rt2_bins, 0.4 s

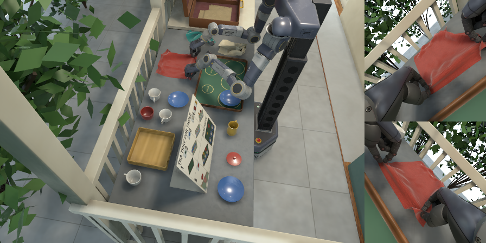R 526 -95 29, 6 3 -100, 94 34 7, 0, tips 14 40 123, 17 54 124, 7 45 63, -10 43 56, -22 42 51. L 525 113 28, 6 -1 -100, -98 17 -6, 0, tips 15 -41 123, 16 -55 125, 6 -44 68, -10 -41 60, -22 -41 54. Base. Camera 371 1348 1270, 10 -56 -82, -99 -17 0

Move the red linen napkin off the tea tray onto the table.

0 122 128 125 127 129 128 255 128 128 128 128 128 128 128 128 128 128 128 128 128 128 128 123 128 125 129 130 128 255 128 128 128 128 128 128 128 128 127 128 128 128 128 128 128 128 128 128
